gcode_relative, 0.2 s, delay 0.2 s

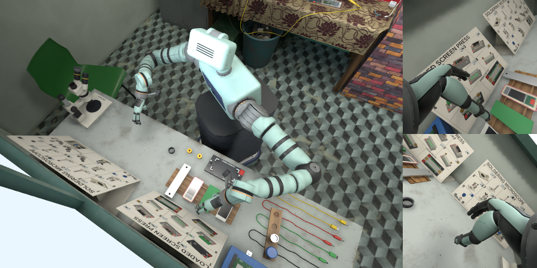R 491 -108 165, 9 14 -99, 81 56 16, 54, tips 13 6 105, 18 72 106, 3 73 105. L 404 436 229, 5 -31 -95, -99 -10 -2, 81, tips 13 10 103, 18 -89 104, 3 -90 105. Base. Camera 467 606 1159, -18 -43 -89, -88 47 -5

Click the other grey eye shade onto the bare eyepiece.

T1 G91 G1 X-14.4 Y39.3 Z-19.9 A-2.2 B1.3 C2.6 S53.7
